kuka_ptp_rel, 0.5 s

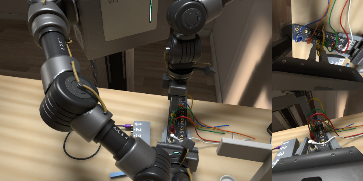R joints 85 10 -124 55 -13 91 -136, 499 -29 34, -77 60 -24, 61 79 1, 60. L joints 114 0 -109 109 -65 17 71, 427 4 80, 0 0 -100, 79 -61 0, 11. Torso joints 600. Base. Camera 798 -320 586, -65 33 -68, 45 89 0

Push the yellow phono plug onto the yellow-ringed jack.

R: PTP_REL {A1 -0.04, A2 -0.04, A3 -0.02, A4 -0.14, A5 0.02, A6 0.10, A7 0.00}
R: GRIP(49.8)
L: PTP_REL {A1 -1.22, A2 -0.25, A3 -0.66, A4 -0.31, A5 0.21, A6 -1.22, A7 -0.24}
L: GRIP(0.0)
